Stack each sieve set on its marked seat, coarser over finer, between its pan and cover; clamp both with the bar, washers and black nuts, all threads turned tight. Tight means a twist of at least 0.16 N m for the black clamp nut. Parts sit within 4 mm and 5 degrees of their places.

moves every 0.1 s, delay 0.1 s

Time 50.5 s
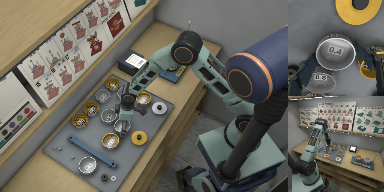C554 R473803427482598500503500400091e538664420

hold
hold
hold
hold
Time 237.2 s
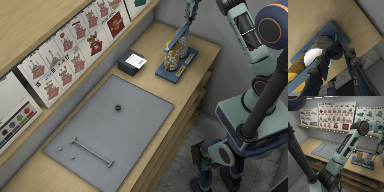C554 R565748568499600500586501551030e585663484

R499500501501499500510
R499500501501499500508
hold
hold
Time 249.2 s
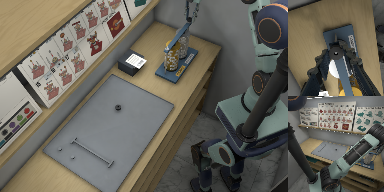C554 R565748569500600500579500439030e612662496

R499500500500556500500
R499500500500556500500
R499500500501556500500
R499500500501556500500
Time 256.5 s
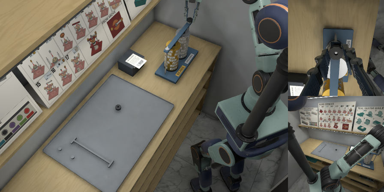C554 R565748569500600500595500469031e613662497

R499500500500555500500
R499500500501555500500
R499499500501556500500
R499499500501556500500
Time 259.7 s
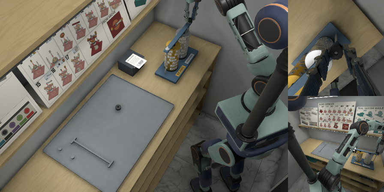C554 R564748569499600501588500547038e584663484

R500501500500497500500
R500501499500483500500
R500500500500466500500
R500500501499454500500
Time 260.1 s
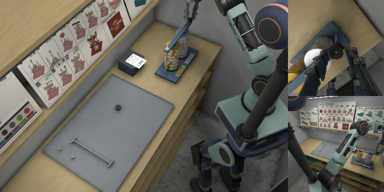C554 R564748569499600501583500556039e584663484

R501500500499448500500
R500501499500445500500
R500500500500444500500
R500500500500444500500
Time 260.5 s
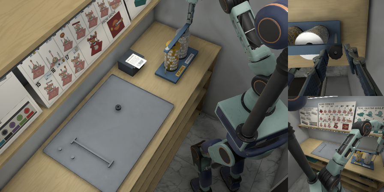C554 R564748569499600501522500598039e588661486

R500500500500445500500
R500500500500445500500
R500500500499445500500
R500500500499444500500
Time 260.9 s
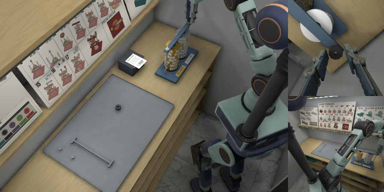C554 R564748569499600501443499582039e593660487

R500500500500445500500
R500500500500444500500
R500500500499445500500
R500500500499444500500
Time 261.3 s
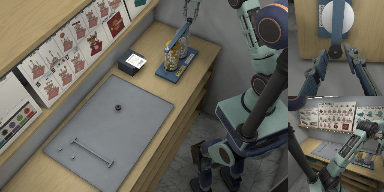C554 R564748569500600501401499512039e598660489

R500501500500445500500
R500500500500444500500
R500500500500444500500
R500500500500445500500
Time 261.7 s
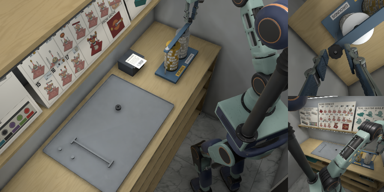C554 R564748569500600501425500434039e602660491

R500500499499445500500
R500500499499444500500
R500501500500445500500
R500501500500445500500
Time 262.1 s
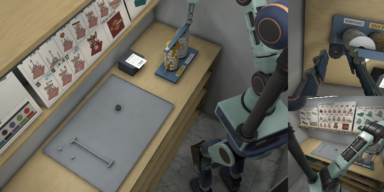C554 R564748569500600500499500400039e606660493

R500500500500445500500
R500500501500444500500
R500500500499445500500
R500500500499450500500
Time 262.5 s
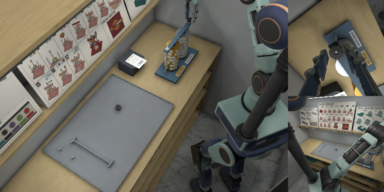C554 R564748569500600501573501432039e611661495

R500500500500458500500
R500500500500475500500
hold
hold
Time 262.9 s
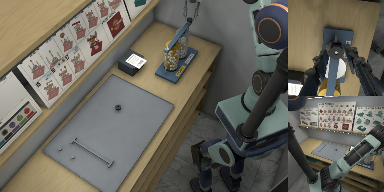C554 R564748569500600501599500485039e613663497

R500500500500501500487
hold
hold
hold
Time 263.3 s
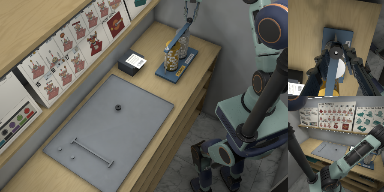C554 R565748569500600500599500485031e613663497

R499500500500503501500
R499500500500520501494
R499500500500539500500
R499500500501550500500
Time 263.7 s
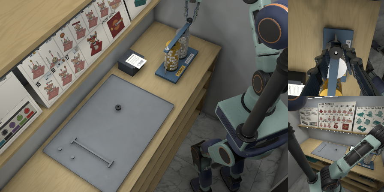C554 R565748569500600500596500473031e613663497

R499500500501554500500
R499500500500555500500
R499500500500555500500
R499500500501556500500
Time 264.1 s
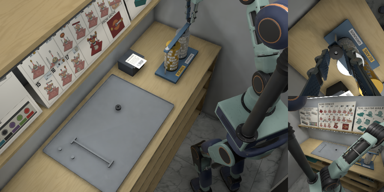C554 R565748569500600500549500413031e609661495

R499500500501556500500
R499500500501556500500
R499500500501556500500
R499499500501556500500
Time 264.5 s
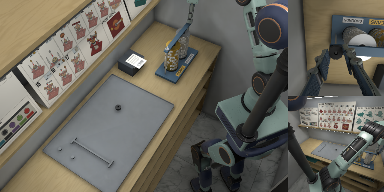C554 R565748569499600500468500405031e605660493

R499499501500555500500
R499499501500555500500
R499499501501556499500
R499499500501556499500
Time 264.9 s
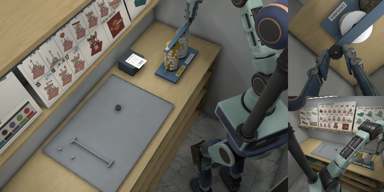C554 R565748569499600500408499460031e600660491

R499499501501556500500
R499499501501556500500
R500499501501555499500
R500499501501552500500
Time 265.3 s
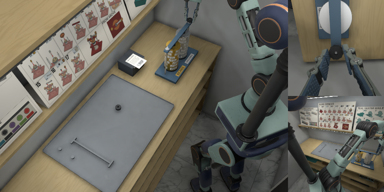C554 R564748568499600500409499542031e596660489

R500499501501549500500
R500499501500538500500
R500499500501527500500
R500499500501522500500
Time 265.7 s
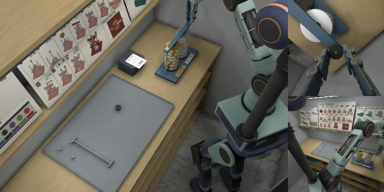C554 R564748569499600500457500590031e592661487

R500499501500521500500
R500499501500521500500
R500499501500521500500
R500499500501521500500
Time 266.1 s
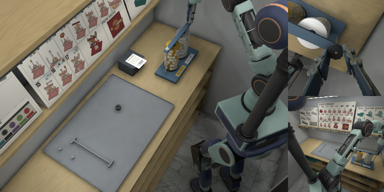C554 R564748569499600500487500599030e590661486

R500499500501522500500
R500499500500522500500
R501499501500522500500
R501499500500522500500
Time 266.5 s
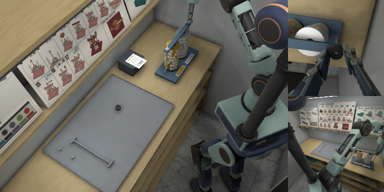C554 R564748569499600500518500598031e588662486

R501499500500521499500
R500499500500521499500
R500499500500519500500
R501500500501513500500
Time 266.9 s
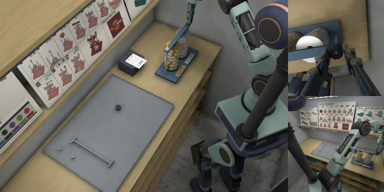C554 R564748569500600500548500588031e587662485

hold
R500500500
hold
R500500500500501500511
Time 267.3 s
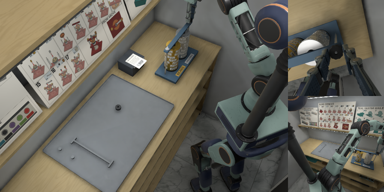C554 R564748569500600501557500582031e586662485

hold
hold
hold
R500499500
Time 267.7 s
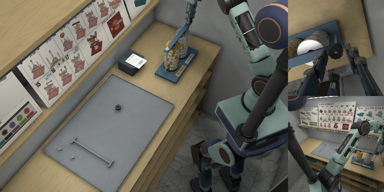C554 R564748569500600501558500582042e586662485

R500492500
R499485499
R496477494500498500500
R492473487500495500500
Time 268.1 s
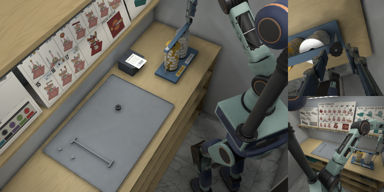C554 R564744568500600501558500582042e586661484

R485474476500488500500
R478480465499481499500
R473488458499476498500
R472494456499473498503
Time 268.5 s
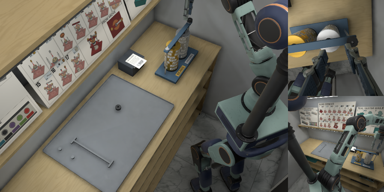C554 R557733556500600501539499592042e587654476

R471500456499471498500
R470504457499470498500
R468508458499468498500
R468510459499466499500
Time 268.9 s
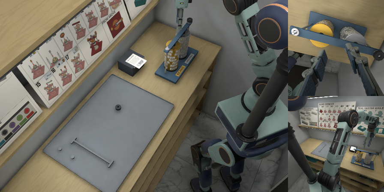C554 R544734537503600501495499600045e586647464

R468512461500465499500
R466514461500464498500
R466516462501464498500
R466518463501462499500
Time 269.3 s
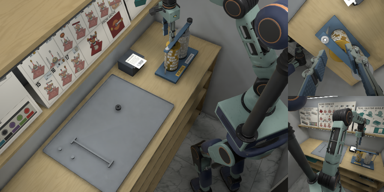C554 R529740519505600504444499583045e584644456

R466518464501462499500
R465519465501462499500
R464520465501461500500
R465520466501461500500
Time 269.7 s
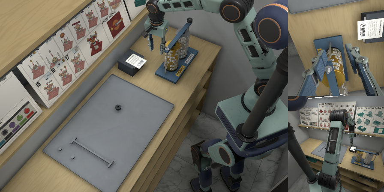C554 R514748503503600509408499538045e580645452

R465521466501462500500
R464522466502462500500
R465523467502463501500
R466523467501464501500
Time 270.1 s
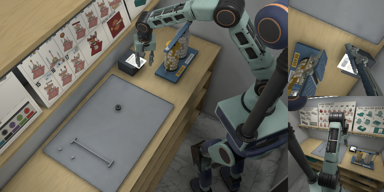C554 R499757488497599512402500481045e574649450

R466525468501465501500
R466526468501466501500
R466527468501467502500
R468530469501468502500
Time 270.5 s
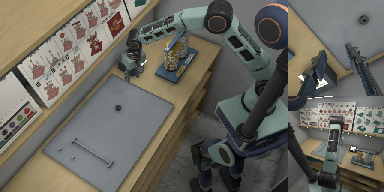C554 R484768474490599510425500434045e567655450

R470532472501471502500e481525507
R472534474500474502500
R477534478500478502500
R482532482500482502500
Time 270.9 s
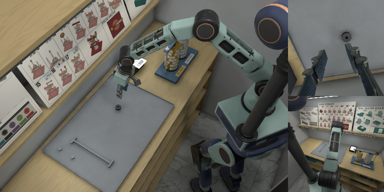C554 R472782461485599506459499409045e558666452

R488529488500487501500
R493525494500492501500
R496520496500496501500
R498514498
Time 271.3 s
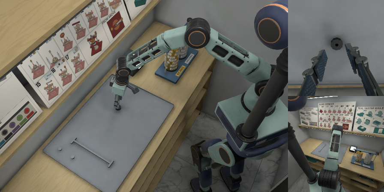C554 R467795457483598504476499403045e552676452

R499508500
hold
hold
hold
R501501500500502500500
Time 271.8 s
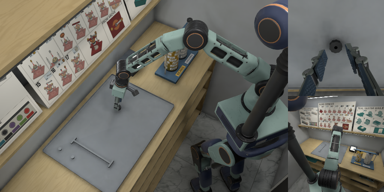C554 R466797457482598504476499403045e551679452

R501502499500505500500
R500503499500507500500
R500503499500508500500
R500503500500508500500
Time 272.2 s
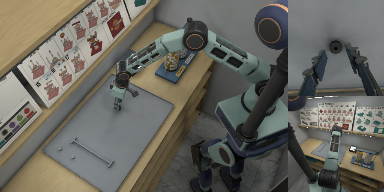C554 R466798456483598505470499405045e550679451

R500503500500508500500
R500503500500509500500
R500503500500509500500
R500503500500509500500
